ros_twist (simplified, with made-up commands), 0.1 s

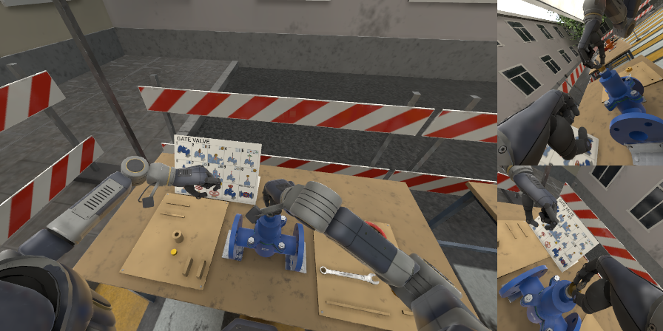R 426 -2 1039, 8 4 -100, 91 40 9, 11, tips 16 36 123, 24 61 125, 6 62 124, -10 43 56, -22 41 51. L 478 202 998, 17 -42 -89, -33 83 -45, 13, tips 18 -27 107, 17 -67 107, 6 -43 74, -10 -40 66, -22 -39 59. Base. Camera 111 15 1515, 70 12 -70, 17 -99 0

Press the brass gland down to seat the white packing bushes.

right_twist: {linear: {x: 0.000, y: 0.000, z: 0.000}, angular: {x: 0.00, y: 0.00, z: 0.00}}
right_gripper: {position: 0.012}
right_thumb: {thumb_x: 0.000, thumb_y: 0.000, thumb_z: 0.000}
right_index: {index_x: 0.000, index_y: 0.000, index_z: 0.000}
right_middle: {middle_x: 0.000, middle_y: 0.000, middle_z: 0.000}
right_ring: {ring_x: 0.000, ring_y: 0.000, ring_z: 0.000}
right_little: {little_x: 0.000, little_y: 0.000, little_z: 0.000}
left_twist: {linear: {x: 0.000, y: 0.000, z: 0.000}, angular: {x: 0.00, y: 0.00, z: 0.00}}
left_gripper: {position: 0.013}
left_thumb: {thumb_x: 0.000, thumb_y: 0.000, thumb_z: 0.000}
left_index: {index_x: 0.000, index_y: 0.000, index_z: 0.000}
left_middle: {middle_x: 0.000, middle_y: 0.000, middle_z: 0.000}
left_ring: {ring_x: 0.000, ring_y: 0.000, ring_z: 0.000}
left_little: {little_x: 0.000, little_y: 0.000, little_z: 0.000}
cmd_vel: {linear: {x: 0.000, y: 0.000}, angular: {z: 0.00}}
